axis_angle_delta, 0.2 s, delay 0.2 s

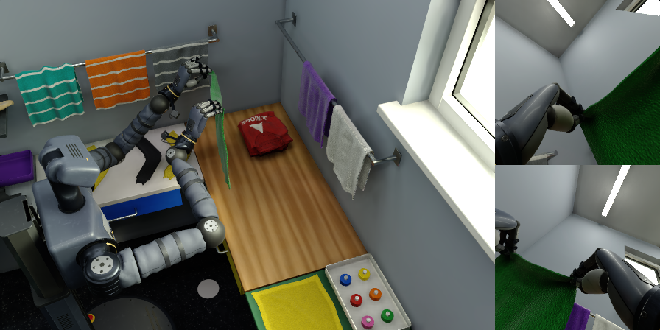R 597 164 1290, 96 26 -3, 1 9 100, 0, tips 15 43 125, 22 52 126, 4 50 125, -12 47 121, -28 49 109. L 653 358 1290, 100 -1 -3, -3 0 -100, 0, tips 16 -40 124, 22 -50 126, 5 -47 126, -12 -46 122, -28 -88 110. Base. Camera 104 -1084 2397, 30 62 -73, 89 -45 -1

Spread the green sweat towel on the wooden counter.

right position: -0.3 -0.7 0.0; rotation: 0.99 0.16 0.00 0.5; thumb: 0.5 4.0 -2.4; index: -0.3 -2.6 -1.3; middle: 0.1 -1.2 -0.7; ring: 0.0 0.0 0.0; little: 0.0 0.1 0.0
left position: -0.6 -0.7 0.0; rotation: -0.01 0.01 -1.00 1.0; thumb: 0.5 -3.8 -2.3; index: -0.4 2.3 -1.2; middle: 0.0 1.2 -0.7; ring: 0.0 -0.1 0.0; little: 0.0 -0.1 0.0
base: 0.0 0.0 0.0
